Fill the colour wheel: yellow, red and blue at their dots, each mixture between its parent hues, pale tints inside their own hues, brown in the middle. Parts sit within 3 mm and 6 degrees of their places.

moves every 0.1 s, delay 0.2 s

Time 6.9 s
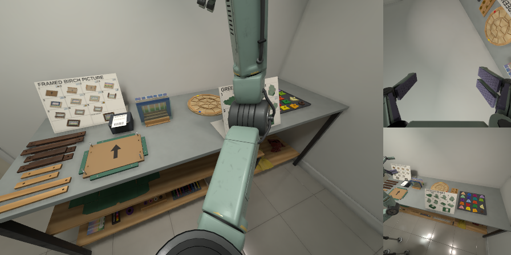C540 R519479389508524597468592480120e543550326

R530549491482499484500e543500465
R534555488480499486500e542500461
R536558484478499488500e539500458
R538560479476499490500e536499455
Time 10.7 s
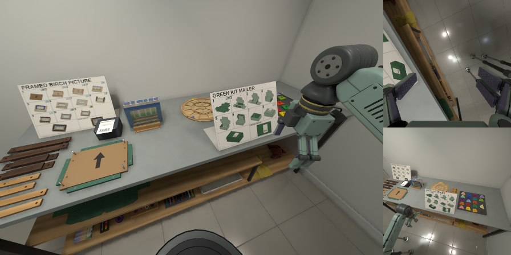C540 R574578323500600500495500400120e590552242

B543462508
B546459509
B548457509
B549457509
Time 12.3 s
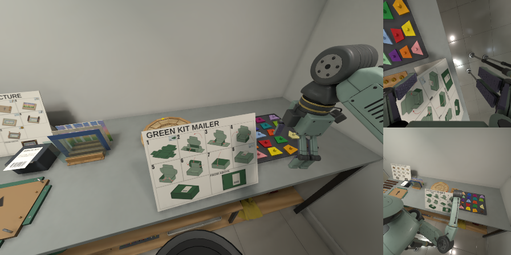C540 R574578323500600500495500400120e590552241

B544461508
B542463508
B540464508
B537467507
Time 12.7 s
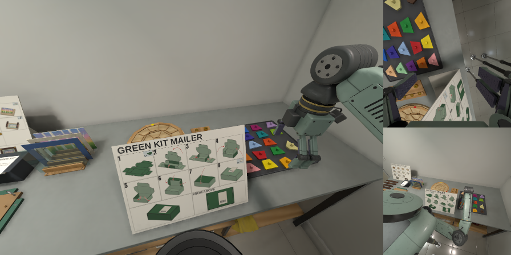C540 R574578323500600500495500400120e592552244

B534469507
B531472506
B528475506
B525479505
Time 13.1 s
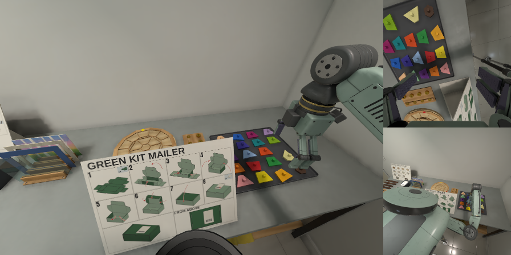C540 R574578323500600500495500400120e590552242

B522481504
B518484503
B514487503
B511490502
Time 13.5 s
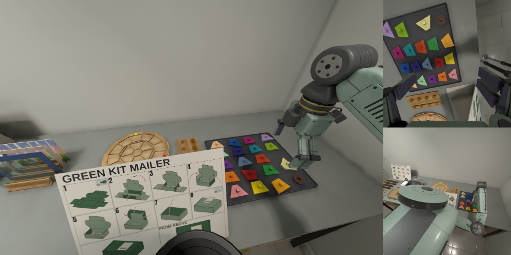C540 R574578323500600500495500400120e590552242

R499500500 B507494501
hold
hold
hold
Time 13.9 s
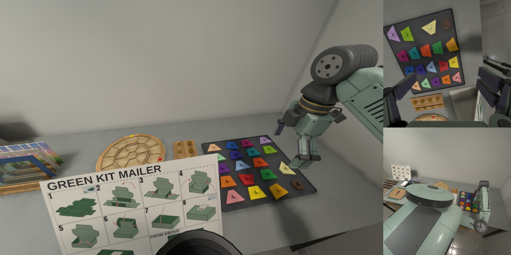C540 R574578323500600500495500400120e590552242

hold
hold
hold
R495511502500496500460e498494495
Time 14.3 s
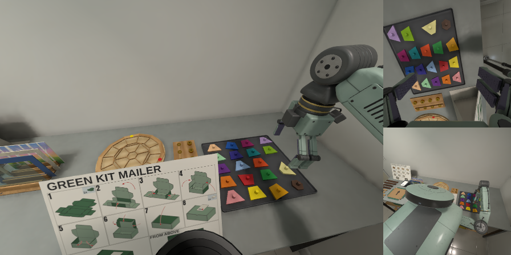C540 R574578323500600500495500400120e590552242

R490524504500491500460e495487491
R486536506500486500460e497493494
R484542507500483500460e503509501
R483545508500481500460e508523507
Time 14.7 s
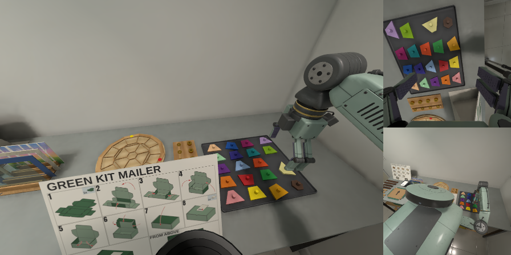C540 R572583324500600500501500400116e589550240

R482546508500480500460e508525509
R483547507500480500460e507526510
R486545506500481501460e506526509
R491538504500483501461
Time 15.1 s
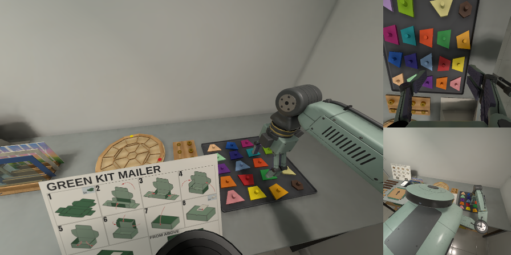C540 R565601327500600500527500404083e591556243

R496528501501486500500
R499515500501492500500
hold
hold
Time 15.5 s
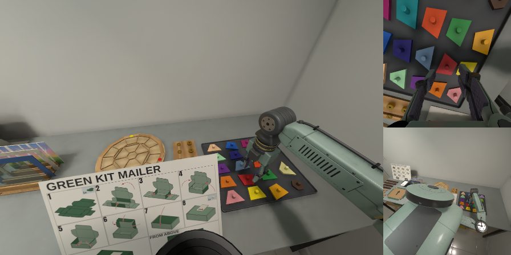C540 R561617329500600500550500414046e593566245

hold
R500511500
R500521500
R500521500
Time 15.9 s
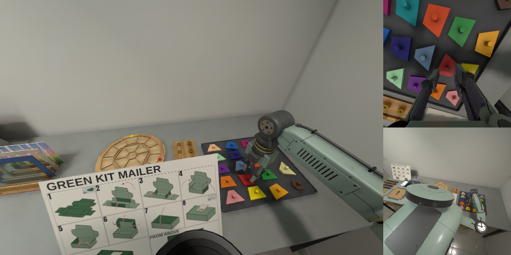C540 R561618329500600500552500415034e593567245

R500513499500500499466e500503500
R500507500e500499500
R500505500500500500500
hold
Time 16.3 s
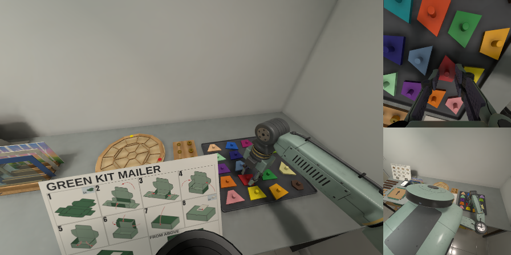C540 R561626329500600500552500415034e594571245

hold
hold
hold
hold
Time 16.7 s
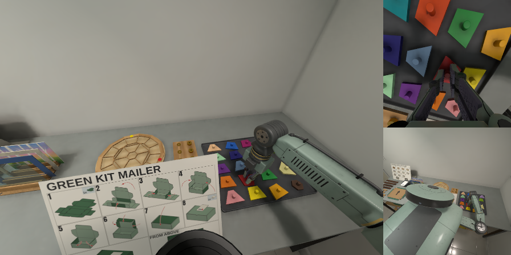C540 R561627329500600500552500415011e594571245

hold
R500489500500502500500
R500476500500505500500
R498465501500510500500e498480502
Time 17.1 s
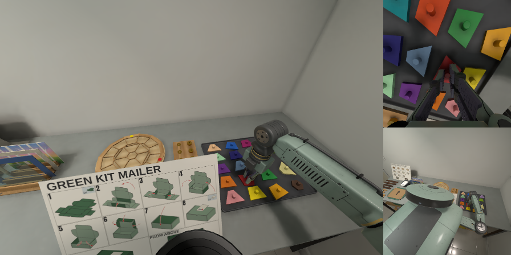C540 R561627329500600500552500415011e594571245

R493461503500515500500e497474505
R481469507500518500500e496475515
R471479511500518500500e496479523
R477491509499511500500
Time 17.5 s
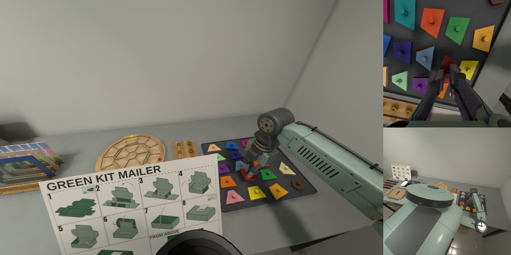C540 R560615329500600500540500408011e593564246

hold
R500500500500501501500
hold
hold
